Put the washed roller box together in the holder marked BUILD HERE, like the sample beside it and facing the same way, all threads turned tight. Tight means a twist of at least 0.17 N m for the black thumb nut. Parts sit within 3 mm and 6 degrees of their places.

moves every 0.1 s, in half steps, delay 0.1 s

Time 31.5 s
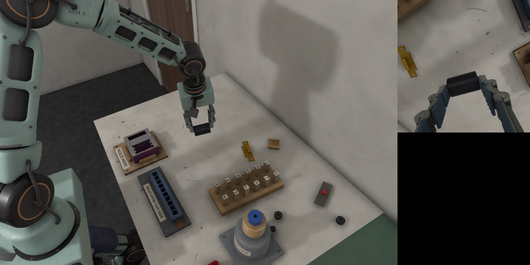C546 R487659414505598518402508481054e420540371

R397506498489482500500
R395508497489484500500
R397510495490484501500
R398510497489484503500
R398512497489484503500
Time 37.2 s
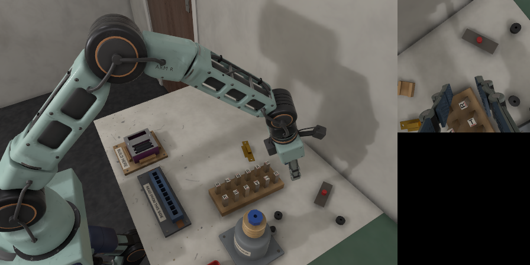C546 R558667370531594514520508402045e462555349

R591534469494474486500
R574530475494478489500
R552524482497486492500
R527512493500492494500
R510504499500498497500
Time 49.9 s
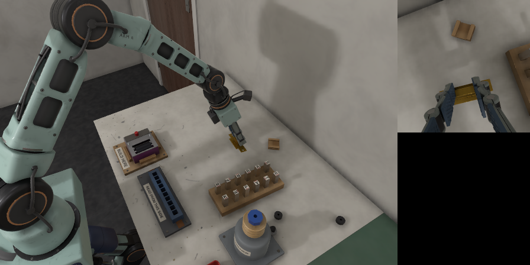C546 R520674414533594510540496408033e440551374

R446458505496464507500
R443462505496464507500
R443468505496464507500
R439474507497464506500
R435480505497464506500
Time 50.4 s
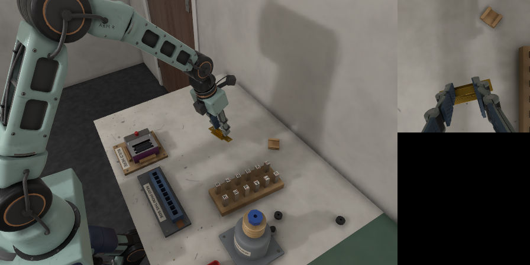C546 R505664415523596515568495427033e435541363

R435486505499464507500
R434490507499462507500
R432494505500464506500
R428498507501464504500
R429500505501464504500
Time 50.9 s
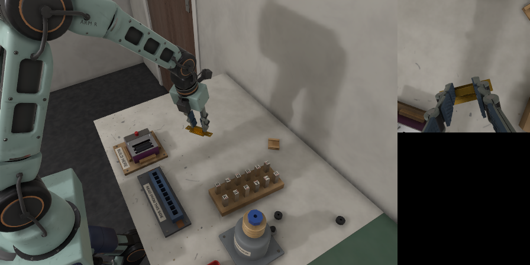C546 R487661417512597520589498455033e432536355

R429500505501462504500
R431502507503464503500
R432502505504464504500
R429504505506464503500
R429504505506464503500
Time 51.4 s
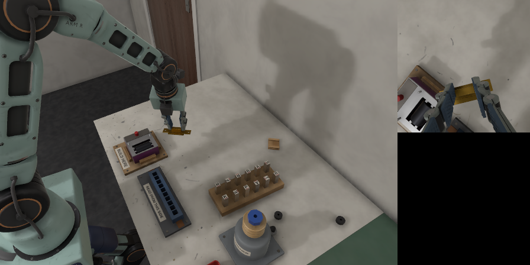C546 R467661418502597525599502488033e429533349

R429506505506464503500
R432508505507464501500
R431508507507464501500
R431508507507464501500
R432510505510464501500
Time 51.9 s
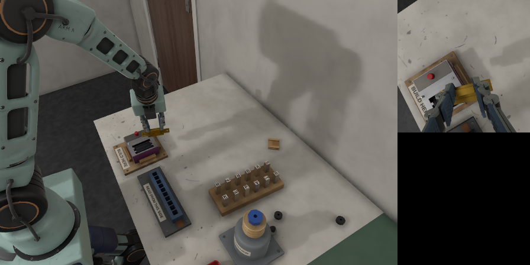C546 R448663420491595530598502522033e429531346

R434512504510466501500
R445510504508472500500
R462508504506480500500
R479504501504488501500
hold
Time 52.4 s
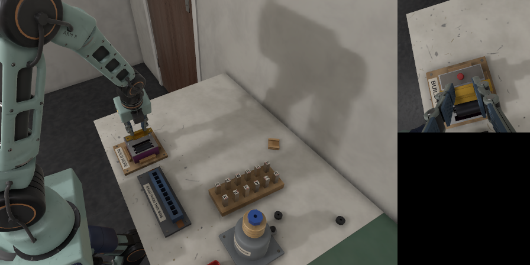C546 R434666422483593534589499546033e432532344

R500500500
hold
R500502500
R500514497499502499500
R499526496
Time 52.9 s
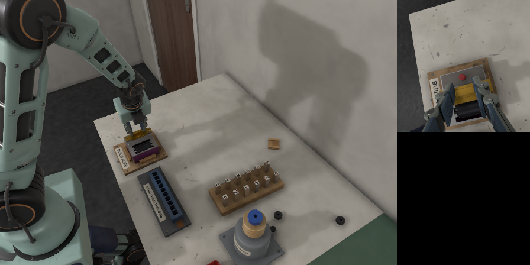C546 R434667422483592534588499547033e433533344

R497526497
R499520499
R501516499
R500512500
R500508500
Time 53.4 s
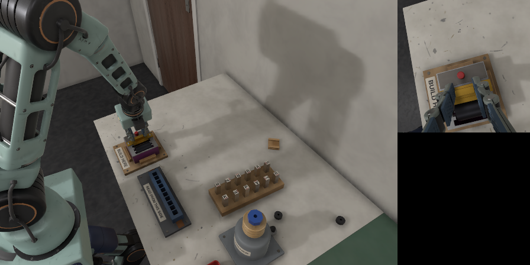C546 R433673421483593534589499546033e437535347

hold
hold
R500502500499500499510
hold
hold
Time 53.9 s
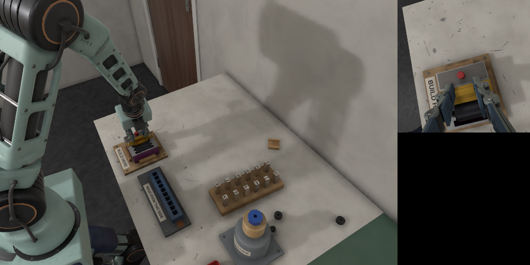C546 R433673421483593533589499546036e437536348

hold
hold
hold
R507476496500502500508
R520452489500508500500
R547446473497516500500
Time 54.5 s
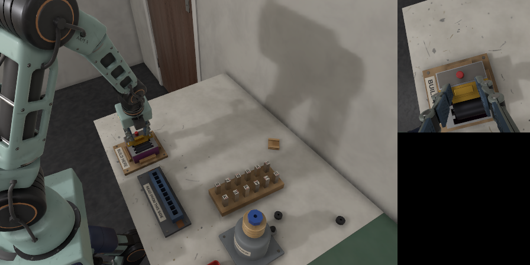C546 R434670421484593533589499545047e436535347

R571456461493524501500e459476467
R589474454493528501500
R592492451494528500500
R596500449493528499500
R596500449493528499500
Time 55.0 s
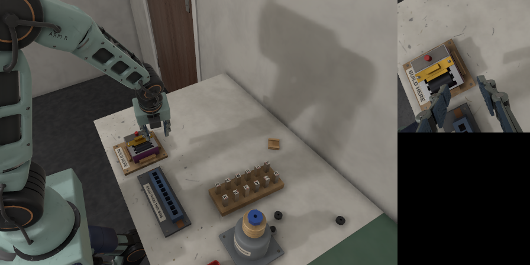C546 R456662409491594532597501523051e429530338

R595500451496528499500
R596500449497530497500
R598500448497530497500
R594502449496528499500
R596502449496528499500
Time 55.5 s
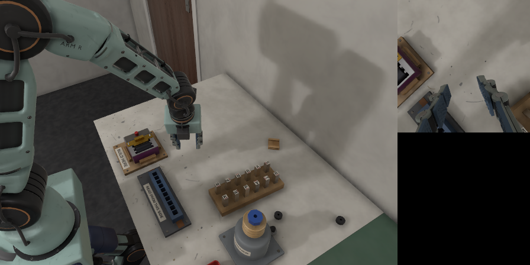C546 R482662395500596529600501496051e434531335

R598500448497530497500
R598500448499530496500
R595500451499528496500
R599500449500530497500
R596502449500530497500
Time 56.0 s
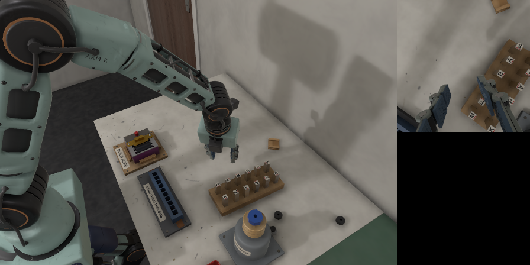C546 R509662380510596526595499469051e442535333

R595504448500528497500
R596506449501530496500
R598508448501530496500
R595512451501528496500
R595514451503530494500
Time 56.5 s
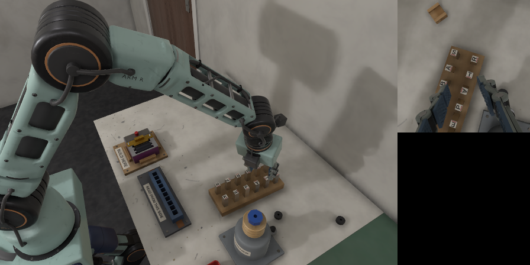C546 R535664366518596523583498444051e453542331

R598518448503530494500
R594520449504528496500
R595524451506530494500
R594528452506530494500
R594530449506528494500
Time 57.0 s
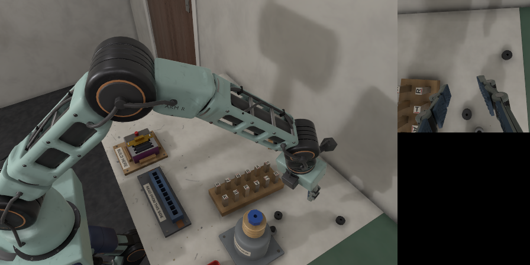C546 R561669352528594520564498424051e466554329

R592534451506528494500
R586534454507528493500
R571530464506522494500
R554522472504516496500
R530512487501510496500
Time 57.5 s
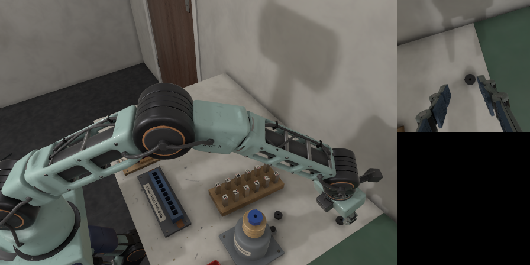C546 R582678340535592518545500411051e478573327

hold
hold
hold
R501514501500492500484
R504530501500486500500
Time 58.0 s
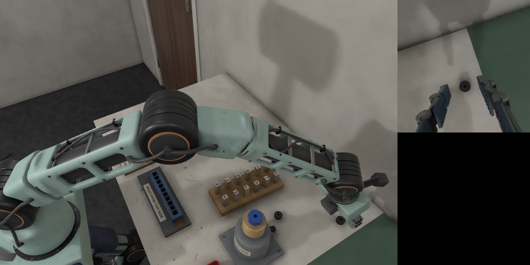C546 R585679339537591517542500409051e480576326

R507538501500488500500
R508534503501494499500
R507526504
R504518501
hold
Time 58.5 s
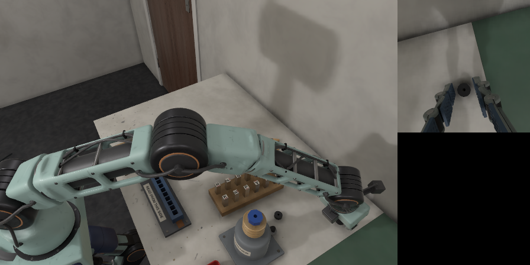C546 R586688340535591521550500413035e483583324

hold
R499500501500500500465
hold
hold
hold
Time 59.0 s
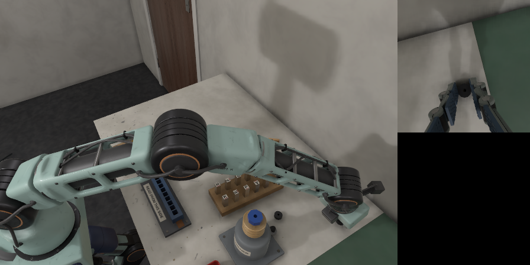C546 R586688340536591521550500413024e483584324

hold
hold
hold
hold
R496472504
R489442508
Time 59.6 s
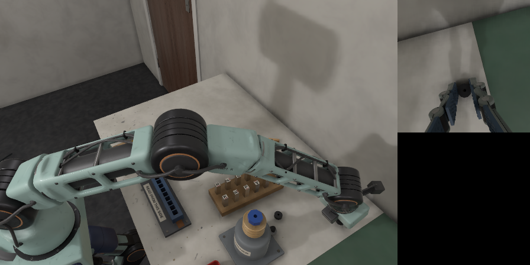C546 R586688340536591521550500413023e483584324

R477412514
R465408521e462420521
R446412531
R431430541
R418462548500502503500
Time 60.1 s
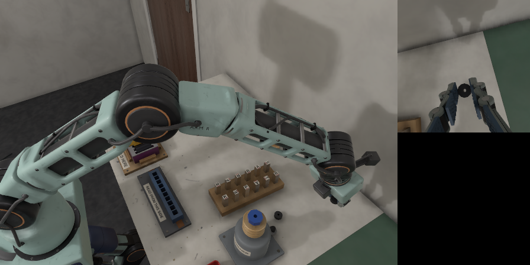C546 R577665346537591521549500413023e474565328

R406486556
R404498556
R402500558
R402502558
R402502558
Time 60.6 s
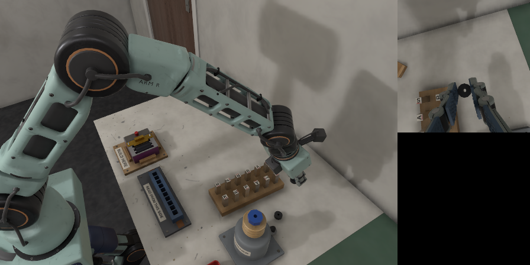C546 R551662361536591521549501413023e458546334

R404500556
R404500556
R404502556499502501500
R405502555
R404500556
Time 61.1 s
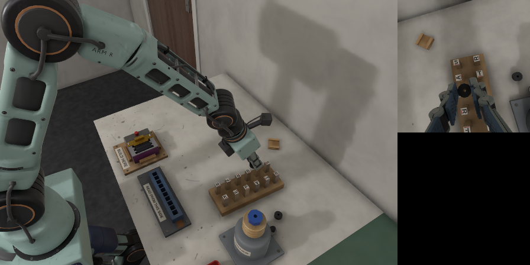C546 R525662376537591520548500412023e442536341

R402500555
R404502556500500503500
R404504556
R406502556
R405504555
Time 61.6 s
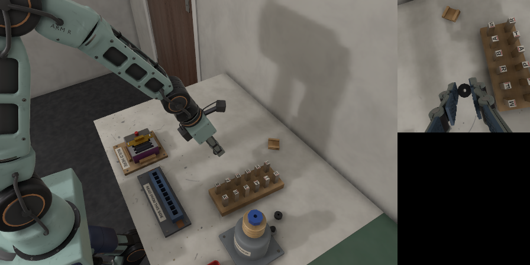C546 R499662392536591520548501412023e425531350

R404506556
R405506558500502500500
R404508559
R402510558500500503500
R404510556
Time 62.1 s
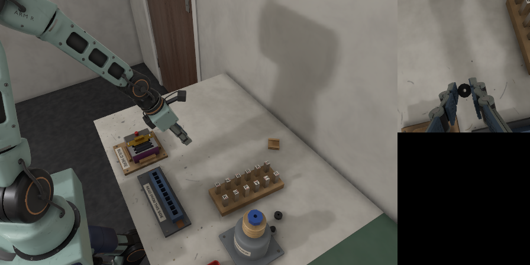C546 R473664408536591520547501412023e406530359

R402512558
R402512558500500500500
R408512555
R423510545e431522518
R445510532e450518513
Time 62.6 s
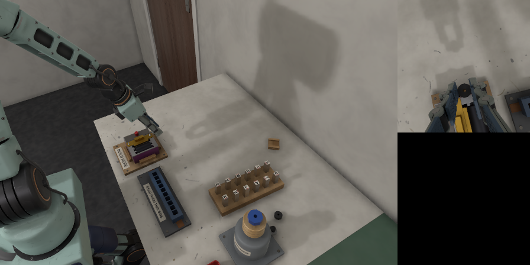C546 R448666423536591520546501411023e385534367

R469504520e476508504
Re496502501
hold
hold
R500512497499502499500
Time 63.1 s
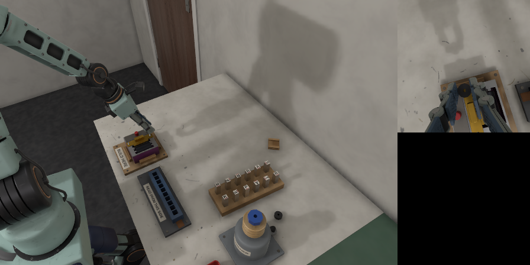C546 R442667426536591521547502412023e378537368

R499522496
R500522497500502497500
R501516499
R500510500
hold
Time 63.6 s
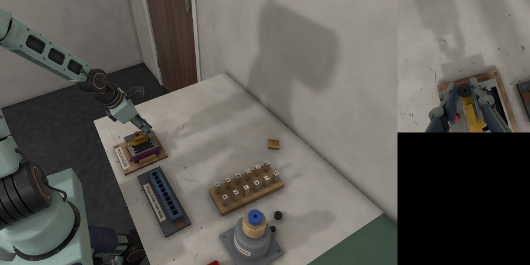C546 R442672426537591520546501411023e377539372

hold
R500502500499500501510
R501502499500500500506
hold
hold
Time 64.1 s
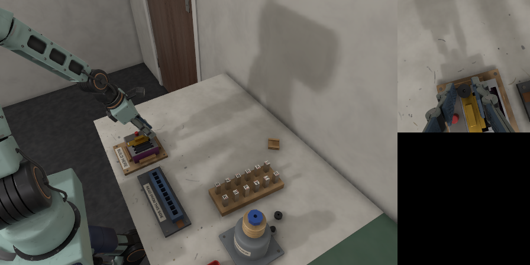C546 R442672426537591520545501411029e378540372

R499500501494500508500
R500502503487500521500
R503502503483500531500
R503502503483500534500
R500500503484500535500
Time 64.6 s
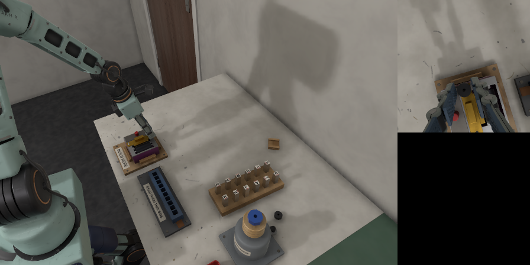C546 R442673426522597511545500411029e388538373

R500500503484500535500
R500500503486500528500
R499500501494500514500
hold
hold
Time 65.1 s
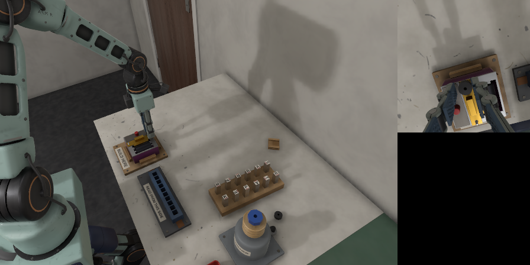C546 R442673426500600500545500411029e402541378

hold
R504504499500484500500
R504506496500470500500
R503504497500464500500
R500500500501458499500
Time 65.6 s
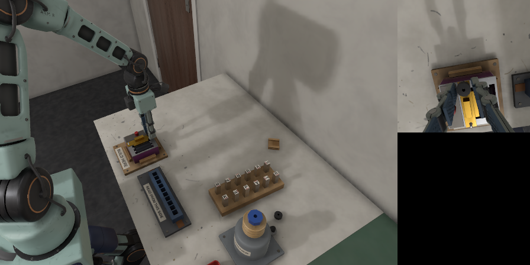C546 R443674426500600500557500418029e403541378

R501498501501444499500
R500500500500432500500
R501500499500426500500
R500500500500438500487
R500500500500504500500
